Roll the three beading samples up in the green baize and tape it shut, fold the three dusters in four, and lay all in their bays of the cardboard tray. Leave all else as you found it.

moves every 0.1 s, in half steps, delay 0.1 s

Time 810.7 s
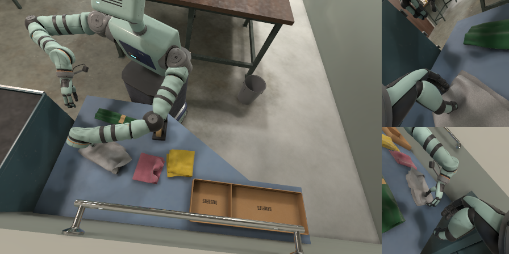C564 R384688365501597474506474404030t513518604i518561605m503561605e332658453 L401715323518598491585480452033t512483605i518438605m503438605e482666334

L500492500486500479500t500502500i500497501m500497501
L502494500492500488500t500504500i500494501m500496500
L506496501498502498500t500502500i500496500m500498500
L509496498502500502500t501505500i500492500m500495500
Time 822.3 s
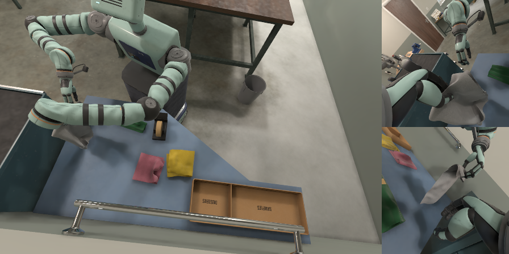C564 R384688365501597474506474404030t513518604i518561605m503561605e332658453 L397663324504600499587496451001t515465603i518451604m503452605e480641334

hold
hold
hold
hold
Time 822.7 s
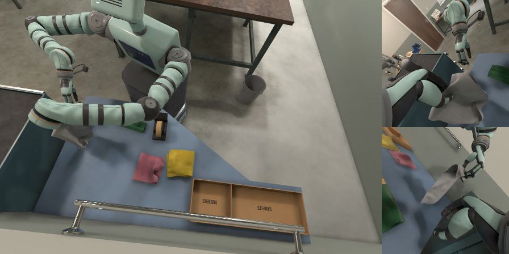C564 R384688365501597474506474404030t513518604i518561605m503561605e332658453 L397663324504600499587496451001t515465603i518451604m503452605e480641334

L513504497e505498497
L523510489498500498500
L535514483
L539520480497500497500
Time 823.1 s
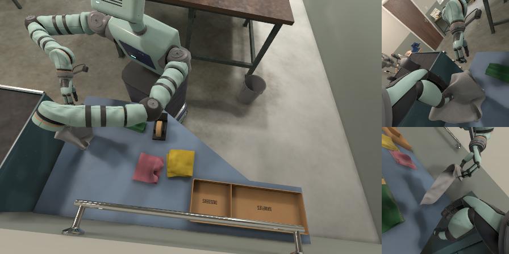C564 R384688365501596474506474404030t513518604i518561605m503561605e332657453 L400665322505600498587495451001t515465603i518451604m503452605e482641333

L542524479497500495500
L542526479499500496500
L539528480
L539528480498500498500
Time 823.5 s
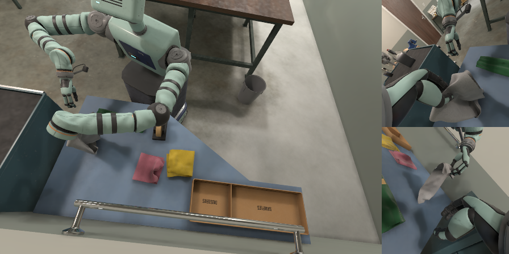C564 R385688365501597474506474404030t513518604i518561605m503561605e332658453 L409671317507600496587492451001t515465603i518451604m503452605e489644331

L539528480
L537530480498500498500
L537530480499500496500
L539530482
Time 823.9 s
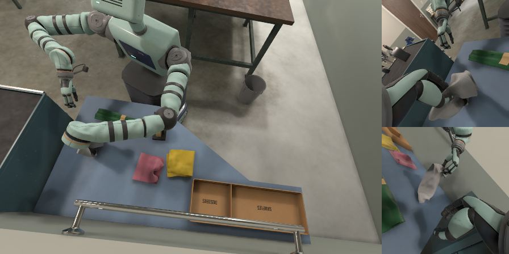C564 R385688365501597474506474404030t513518604i518561605m503561605e332658453 L417678312509599495587490451001t515465603i518451604m503452605e496649329

L539530482
L537530482
L539530482
L539530482
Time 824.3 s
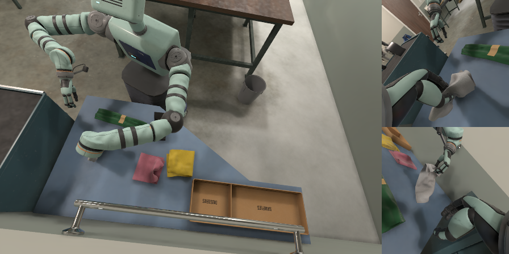C564 R385688365501597474506474404030t513518604i518561605m503561605e332658453 L426686307510599495586489451001t515465603i518451604m503452605e503653328

L539530480
L537528480
L539528480
L539528482
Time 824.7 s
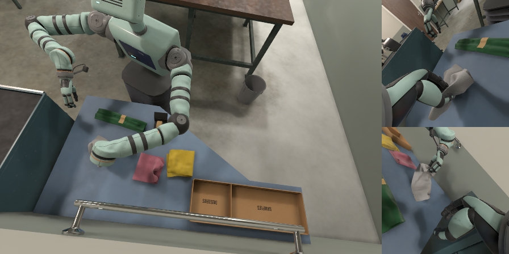C564 R385688365501597474506474404030t513518604i518561605m503561605e332658453 L434693303510599495586489451001t515465603i518451604m503452605e509657328

L539526480
L539524480
L530520486
L520512492
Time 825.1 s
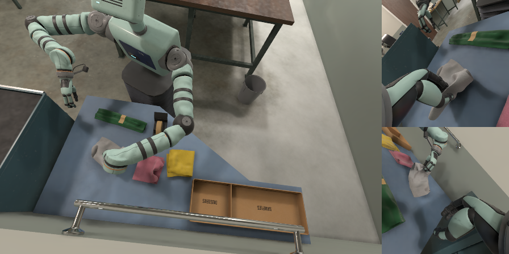C564 R385688365501597474506474404030t513518604i518561605m503561605e332658453 L442700298510599495586489451001t515465603i518451604m503452605e515661329

L511504496
hold
hold
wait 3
L499496504
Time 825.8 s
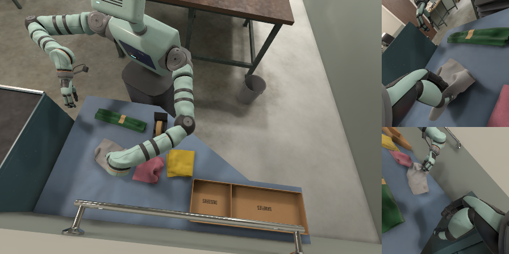C564 R385688365501597474506474404030t513518604i518561605m503561605e332658453 L444701297510599495586489451001t515465603i518451604m503452605e516662329

hold
hold
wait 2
R510500484504502499500t500503500i500499500m500499500
R519504461507504497500t501507499i500496499m500498499
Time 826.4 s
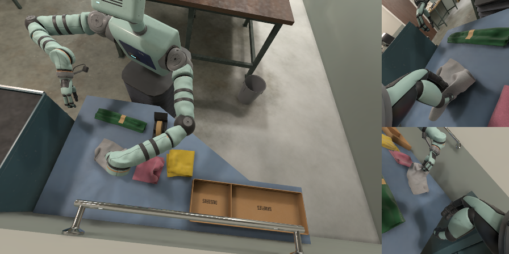C564 R385688365501597474506474404030t513518604i518561605m503561605e332658453 L444701297510599495586489451001t515465603i518451604m503452605e516662329

R526508440507506497500t500503500i500496500m500496500
R533510427509508498500t500503500i500498500m500498500e531514408
R537512424509508498500t500500501
R539512427509508498500t500503500i500496500m500495500 L502496502
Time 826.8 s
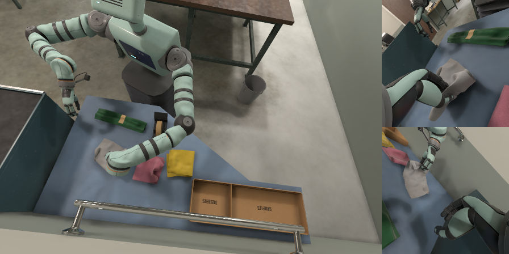C564 R390691352502598480501480402022t513523604i518557605m503558605e336661437 L444701297510599495586489451001t515465603i518451604m503452605e516662329

R539514425509508498500t500503500
R542514423507508497500t500504500i500496500m500495500
R549516419506508499500t500502500i500499500m500500499
R554516416506506499500t500506498i500497499m500499499
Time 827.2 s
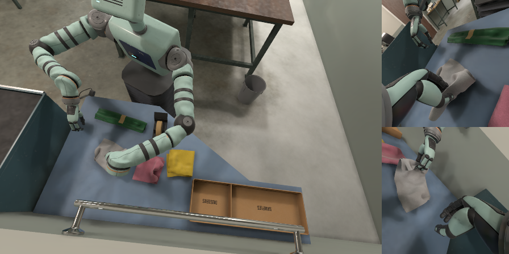C564 R398695335503599488495488401015t513526604i518554605m503553605e347663418 L444701297510599495586489451001t515465603i518451604m503452605e516661329

R558516413505506497500t499500500i500499500m500500501
R558518415505506497500t500503499i500498499m500499500
R552520422505506497500t500499501i500500501m500499501
R546520432503506497500t500502501i500497501m500496500
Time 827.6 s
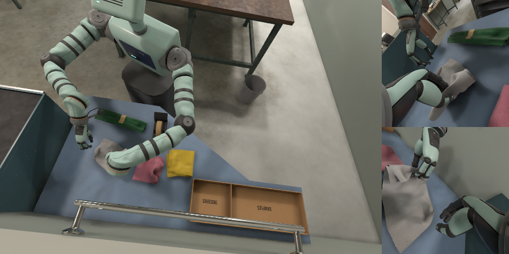C564 R411700315505600495490495401011t513528604i518552605m503553605e366664400 L444701297510599495586489451001t515465603i518451604m503452605e516661329

R534522448502506498500
R522524466504506499500t500503499i500498499m500498499
R512530484502504498500t500501500i500498500m500499500
R503536497i500499500m500499500
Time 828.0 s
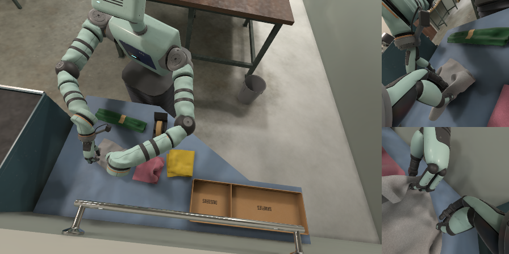C564 R419706303506600500486501401006t513530605i518549605m503549605e383664392 L444701297510599495586489451001t515465603i518451604m503452605e516661329

R498536500
R496532501
R490520508500500502500
R482506515499500504500
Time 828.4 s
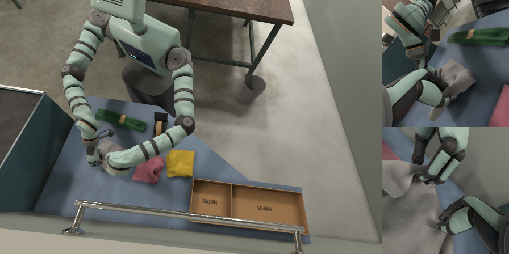C564 R419714301506600500485501401005t513530605i518548605m503548605e386668392 L444701297510599495586489451001t515465603i518451604m503452605e516661329

R476500517499502506500
R473498521501502506500
R471498520503502507500
R473498519503504507500e481496504
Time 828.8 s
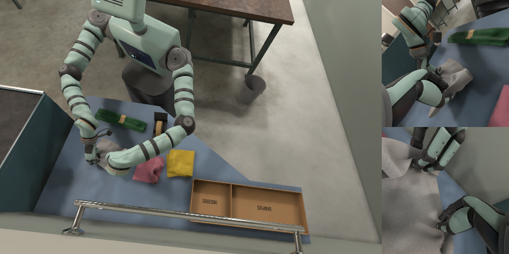C564 R414715304502600499484500401005t513531605i518548605m503548605e381669394 L444701297510599495586489451001t515465603i518451604m503452605e516661329

R473498519501504506500t498499500e481494504
R473498519500504508500
R473498519502504509500t497497500
R473498519503502507500t497497500
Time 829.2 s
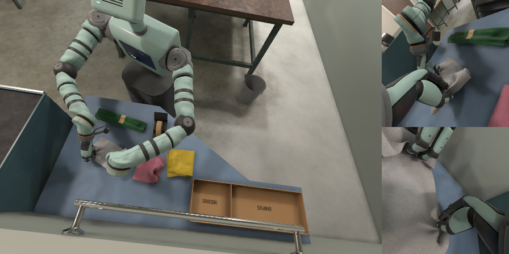C564 R409715308497600500481500402003t514532604i518548605m503548605e376668396 L444701297510599495586489451001t514465603i518451604m503451605e516661329

R473498519503502507500
R473496519503504507500
R475492521499504506500
R476488525497502505500t501500500
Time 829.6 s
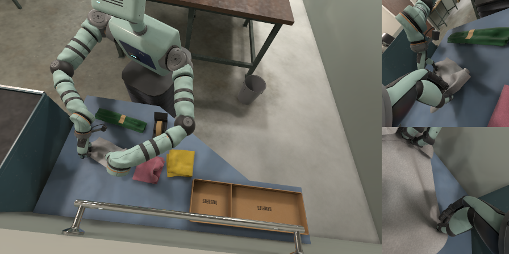C564 R403715312492600502479500402005t512530604i518548605m504548605e372668398 L444701297510599495586489451001t514465603i518451604m503451605e516662329

R479474530495502505500
R480460534493500503500t501501500
R479454540491498502500
R478454544490498500500
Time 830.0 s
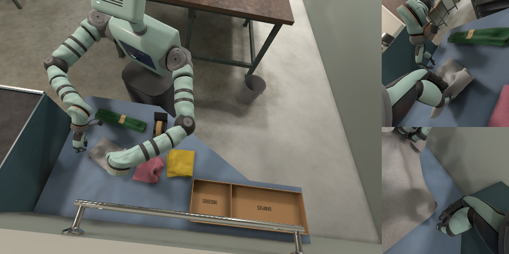C564 R398710317488599498478495403006t512530604i518548605m503548605e364667402 L444701297510599495586489451001t514465603i518451604m503452605e516661329

R478454552490496500500
R478454563490492500500
R476454572488490497500
R477456577488488497500e444480567
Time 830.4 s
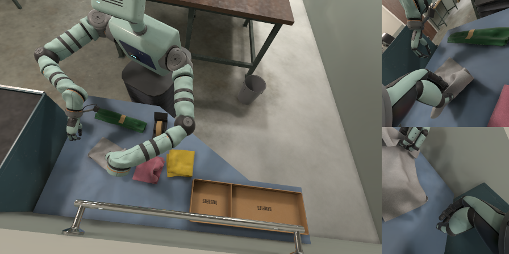C564 R393701329488599488482486403005t513531604i518548605m503548605e352664412 L444701297510599495586489451001t514465603i518451604m503452605e516662329

R481464565492490498500
R488474546496494499500
R495486523
R500494508
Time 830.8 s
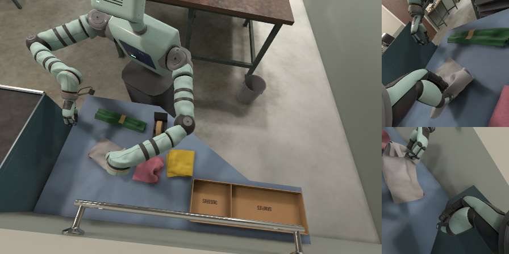C564 R389693342490598480488479403005t513531604i518548605m503548605e342660425 L444701297510599495586489451001t514465603i518451604m503452605e516661329

R502496502
hold
hold
hold
R500496502
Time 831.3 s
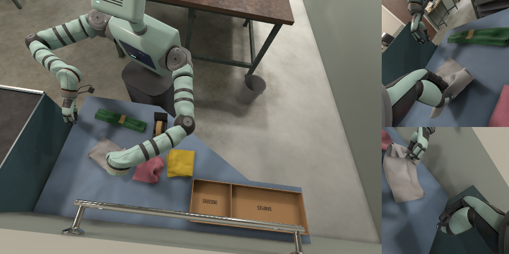C564 R389693343490598481488480403005t513531604i518548605m503548605e341660426 L444701297510599495586489451001t514465603i518451604m503452605e516661329

hold
R499498504
R499498504
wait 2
Le497488497
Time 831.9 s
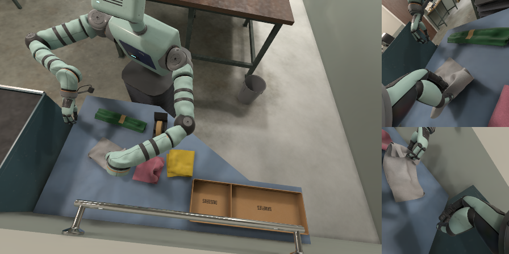C564 R388693343490598481488480403005t513531604i518548605m503548605e341660426 L444701297510599495586489451001t514465603i518451604m503452605e516661329

Le499468496
Le498460498
Le496458499
Le492458498
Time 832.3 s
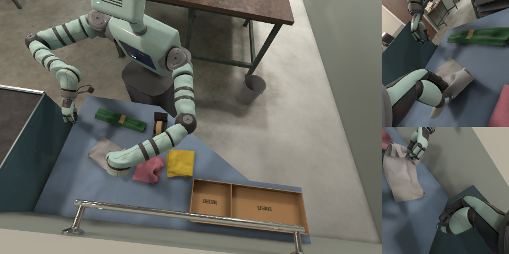C564 R388693343490598481488480403005t513531604i518548605m503548605e341660426 L444701297510599495586489451001t514465603i518451604m503452605e517655329

Le490460500
Le489464502
hold
hold
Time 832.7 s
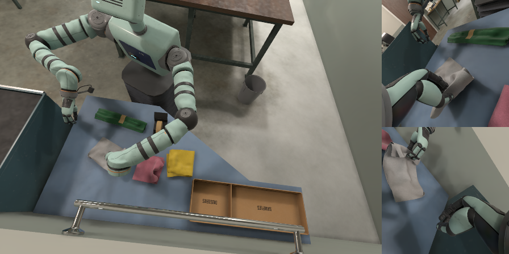C564 R388693343490598481488480403005t513531604i518548605m503548605e341660426 L444701297510599495586489451001t514465603i518451604m503452605e516646329

hold
hold
L492494507502500502500
L485490511503500507500
L478490516504500509500
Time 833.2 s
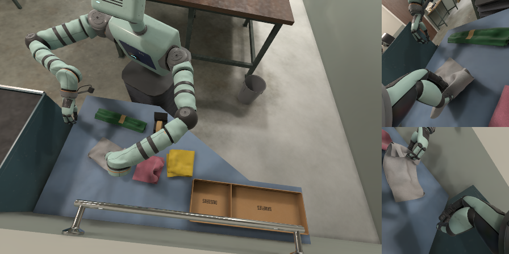C564 R388693343490598481488480403005t513531604i518548605m503548605e341660426 L443701297509600496587490451001t514465603i518451604m503452605e516645329

L473492519506500512500e490526498
L471494520507500514500e490538498
L473498519509500514500e490540498
L473504519509500516500e492544500
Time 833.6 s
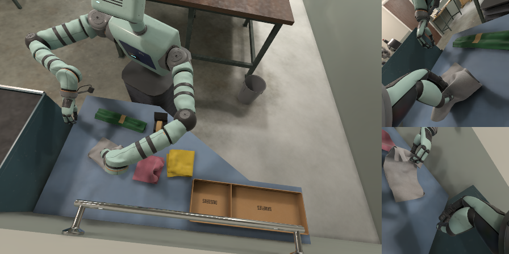C564 R388693343490598481488480403005t513531604i518548605m503548605e341660426 L437700301501600500587499451001t514465603i518451604m503452605e515650328

L473510519510500519500e493548503
L473510519510500519500e491548504
L475514519508500518500e489546504
L475514519508500518500e488544506
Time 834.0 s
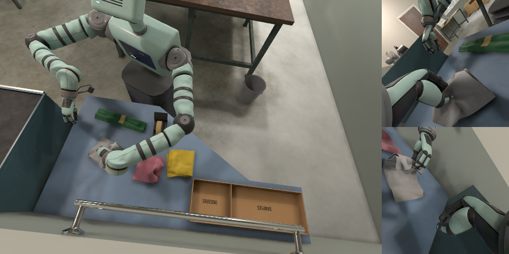C564 R388693343490598481488480403005t513531604i518548605m503548605e341660426 L430702305488599508586515451001t514465603i518451604m503452605e515659329

L473514519511500517500e484548507
L473514519511500517500e482552508
L474514517508498518500e483552511
L474510517508500518500e481546512
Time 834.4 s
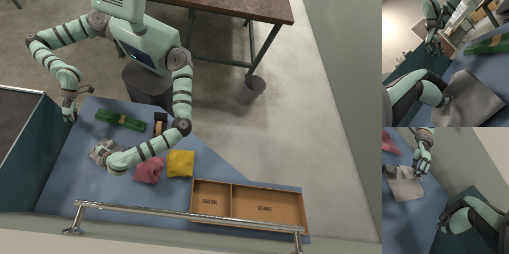C564 R388693343490598481488480403005t513531604i518548605m503548605e341660426 L424706309475596515583529453001t514465603i518451604m503452605e513669330

L475510519508500518500e479542514
L478506516507500514500e481536512
L485502511506500510500e482528508
Le488518506
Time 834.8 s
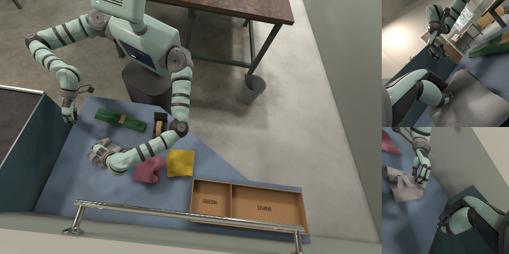C564 R388693343490598481488480403005t513531604i518548605m503548605e341660426 L418708312463591521579542455001t514465603i518451604m503452605e510678333

hold
L501496504500500502500
hold
hold
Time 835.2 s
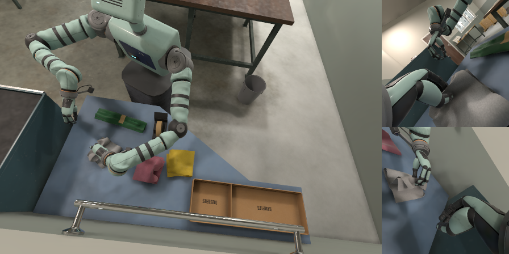C564 R388693343490598481488480403005t513531604i518548605m503548605e341660426 L417708313461589523578545456000t514464603i518451604m503452605e509680333

hold
L502500502
L502504500
L502508500
L502510502498500498500
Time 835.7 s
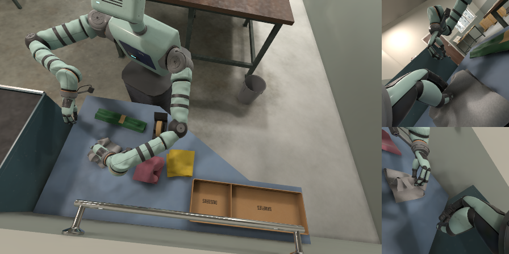C564 R388693343490598481488480403005t513531604i518548605m503548605e341660426 L417709312461589523578545456000t514464603i518451604m503452605e509681334

L504510501
L504510501
L504506501
L502502500498500498500
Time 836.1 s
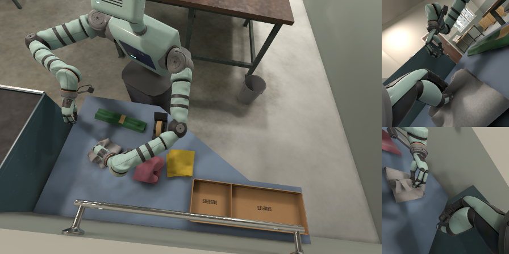C564 R388693343490598481488480403005t513531604i518548605m503548605e341660426 L418712312462590522578544456000t514464603i518451604m503452605e509682334

L502500502
hold
hold
hold
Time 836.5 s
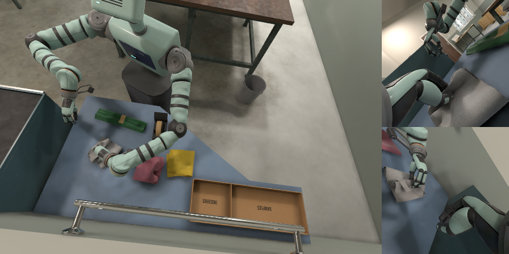C564 R388693343490598481488480403005t513531604i518548605m503548605e341660426 L418713312463590522578543455000t514464603i518451604m503452605e509682334

hold
L499496504t500489496
L497494505t500493497i499506498m500503498
L496492507t499502500i500501500m500499500
L496494507t498508501i500498500m500497500
L497494505t498509502i500497501m500496501
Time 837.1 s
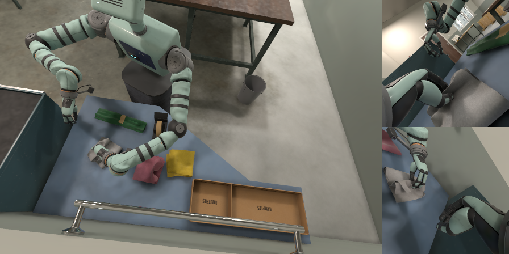C564 R388693343490598481488480403005t513531604i518548605m503548605e341660426 L417713313463590522578543455003t514466603i518451605m503451605e509682334

L495492505t499510502i500495501m500495501
L497494505t500505500m500497500
L497494505t500504500i500496500m500496500
L497494505498500498500t500501500i500499500m500499500
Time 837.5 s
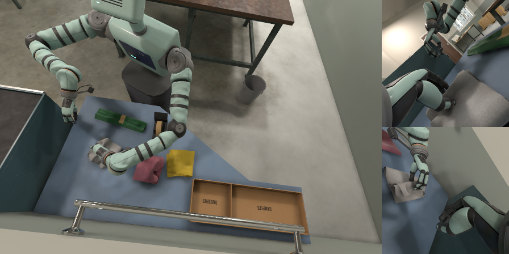C564 R388693343490598481488480403005t513531604i518548605m503548605e341660426 L416712313463590522578543455017t513475604i518446606m503446605e508682334

L497494505t500504500i500496500m500496500
L497494505t500502500i500498500m500498500
L497494505t500505500i500495500m500495500
L497494505t500502500i500498500m500498500
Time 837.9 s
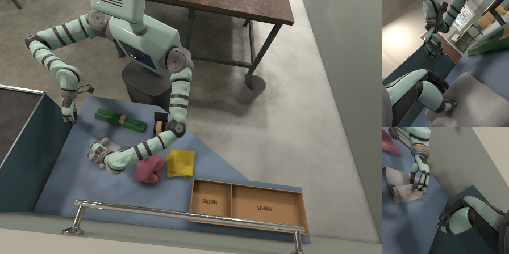C564 R388693343490598481488480403005t513531604i518548605m503548605e341660426 L415712314464591521579542455023t513478604i518443606m503443605e508681334

L497494505t500506500i500495500m500495500
L497494505498500498500t500502500i500499500m500499500
L495494505t500506500i500494500m500494500
L495494505498500498500t500502500i500498500m500498500
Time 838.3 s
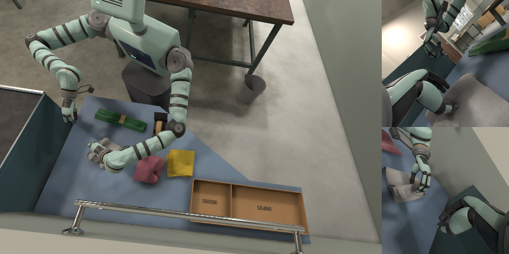C564 R388693343490598481488480403005t513531604i518548605m503548605e341660426 L414711315465591521579541455031t512483604i518439606m503439605e507681334

L497494505t500506500i500494500m500494500
L497494505498500498500t500502500i500499500m500499500
L497494505t500506500i500494500m500494500
L497494505498500498500t500502500i500499500m500498500
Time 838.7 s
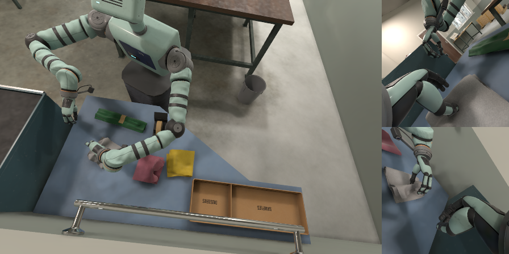C564 R388693343490598481488480403005t513531604i518548605m503548605e341660426 L413710315466592520580539455040t512487605i518434606m503434606e506680333

L497494505t500506500i500494500m500494500
L497494505498500498500t500502500i500498500m500498500
L497494503t500505500i500495500m500495500
hold
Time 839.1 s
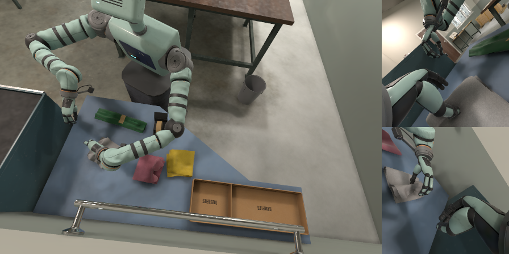C564 R388693343490598481488480403005t513531604i518548605m503548605e341660426 L412710316468593519581537454050t512492605i518429606m503429606e506679333

L499496504
hold
L502496502
hold
Rt500499500i500501500m500501500 L502492502498498500500i500499500
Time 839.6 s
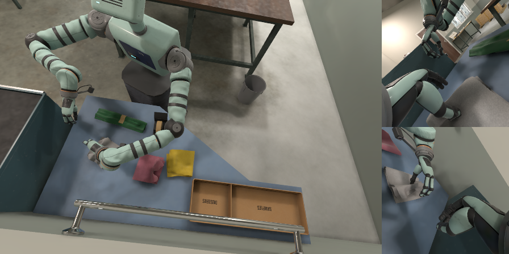C564 R388693343490598481488480403005t513531604i518548605m503548605e341660426 L412710316468593519581537454056t512495605i518427606m503426606e505679333

R502494500 L505474503497494495500
R503494497502500502500t500497500i500503500m500503500 L512454503494490488500t501502500i500498500m500498500e517460487
R504492493503500505500i500502500m500502500 L518440504493484484500
R504492491503500505500i500502500m500502500 L523436505492478482500t500503500i500498500m500498500
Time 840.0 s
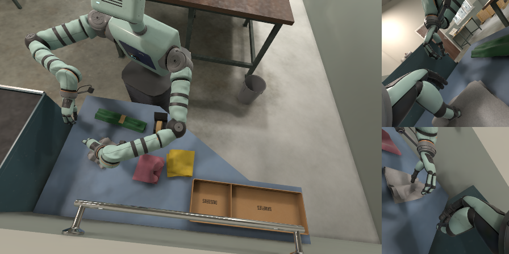C564 R388693342489598481489480403007t512530604i518549605m503549605e342659425 L413705316471595515584532457057t512495605i518426606m503426606e508674331

R505494489501500504500 L531448507495472487500t500502500
R507496489499498504500t500498500i500502500m500502500 L537462508500470492500t500502500i500498500m501498500
R509496488500494502500m500501500 L543472510501468494500
R511494486502494502500i500502500m500502500 L546476512501468494500t500502500i500498500m500498500
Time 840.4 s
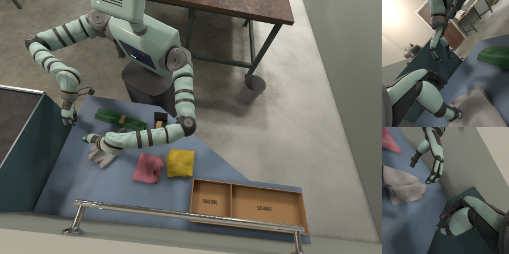C564 R389692340486598483490481402011t512527604i518551605m503551605e343659422 L420694317479598507594522475062t513498605i518424606m503424606e519663330

R511494486501496504500m500501500 L549478517501468494500
R514496485499494504500t500499500i500501500m500502500 L551478520501468494500t500502500i500498500m500498500
R514496485500494502500i500501500m500501500 L549480521501468494500
R514496485500496502500t500498500i500501500m500501500 L546484523501468494500t500502500i500498500m500498500
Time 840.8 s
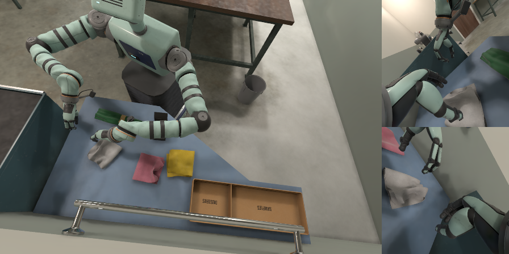C564 R392692336485597483495482402014t512526604i518553605m503553605e346659419 L431690320482598502598518500066t513500605i518422606m503422606e533654332

R516498483500496502500i500501500m500501500 L544486524501468494500
R518498482502494502500t500498500i500502500 L539488525499468494500t500502500i500498500m500498500
R517496481502494502500m500501500 L531490527500468492500
R516496483500494502500t501498500i500502500m500502500 L522492530502468492500m500498500
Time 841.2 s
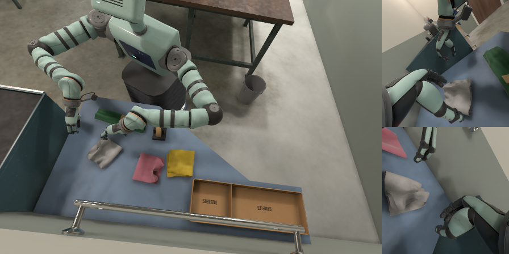C564 R395692331484597483499483402018t512524604i518554605m503555605e349659414 L441687324486599497596514524070t513502605i518419606m503420606e543647336

R517496481500488502500 L510494531503468495500t500501500
R519496480502480502500t500498500i500502500m500502500 L501498531503468495500t500502500i500499500m500498500
R519498478504474501500i500501500 L496500534503468495500t500501500
R520500476504470499500t500498500i500502500m500502500 L491502541505468495500t500501500i500498500m500498500
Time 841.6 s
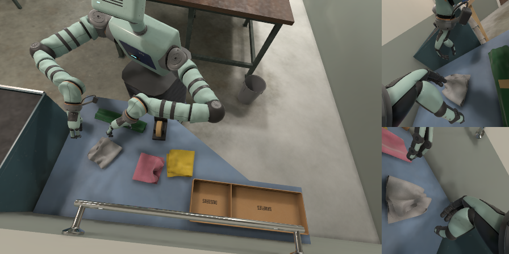C564 R399691326484597483509484402022t513522604i518557605m503556605e352659411 L444687330492600496587509548073t512504605i518418606m503418606e543644337

R522500474504470499500 L486504544505468497500
R525500473504470499500t500498500i500502500m500502500 L482506545503466497500t500502500i500499500
R526502473506468499500 L480508545503466495500
R526504475506468499500t500498500i500502500m500502500 L480508545505468495500i500499500m500498500
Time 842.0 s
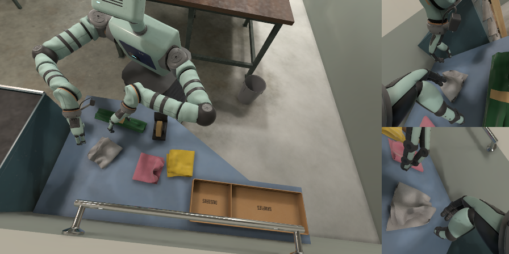C564 R404692320488598484531488406025t513521604i518559605m503558605e356659407 L442688339495600498573505569077t512505605i518416606m503416606e532643332

R528504476504470501500 L481510541505468497500
R531504478504470501500t500498500m500502500 L481510539503468497500
R535508481508470500500i500501500m500501500 L484512535501472496500
R536512484511470498500t500498500i500501500m500501500 L485514529500476498500
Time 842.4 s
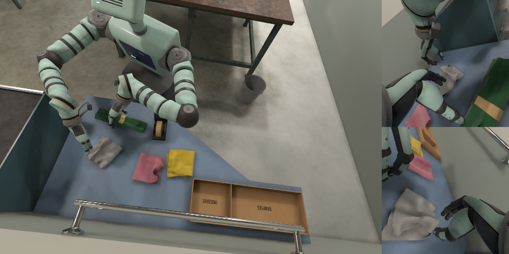C564 R411694314491599486553493416029t512519604i518560605m503560605e363660401 L438691348499600500553501584079t512506604i518415606m503414606e514641329

R541516482513470499500i500501500 L486520528500480498500
R543524483513470499500i500501500m500501500 L486524528500482500500
R547532484513470499500i500501500m500501500 L487528524500482500500
R548532486513472499500t500499500i500501500m500501500 L487530522502482500500
